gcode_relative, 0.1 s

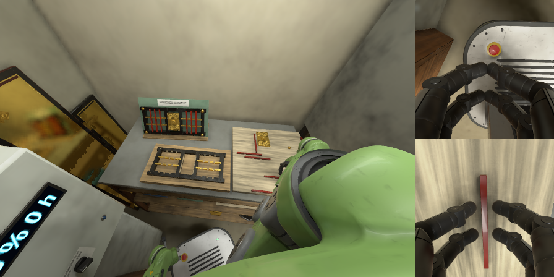R 234 -522 813, 0 0 -100, -87 49 0, 17, tips 18 -16 146, 18 16 147, -18 17 147, -18 -16 146. L 159 157 492, 0 0 -100, 0 -100 0, 0, tips 18 9 146, 18 -4 146, -18 -6 146, -18 7 146. Base. Head -22 50. Camera 101 -30 1500, 59 -24 -77, -38 -92 0

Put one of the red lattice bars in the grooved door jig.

T1 G91 G1 X0.2 Y-0.4 Z-3.8 A0.0 B0.0 C0.0 S16.1
T1 M100 (index) 0.0 -0.9 -0.1
T1 M100 (middle) 0.0 -1.5 0.0
T1 M100 (ring) 0.0 1.1 0.0
